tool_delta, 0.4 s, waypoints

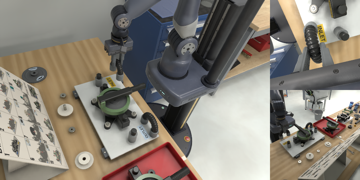R 0 618 716, 0 100 -1, -87 0 -50, 25. Base. Camera 740, 10 74 67, 99 -13 0

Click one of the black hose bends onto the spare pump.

R517569480501500501475
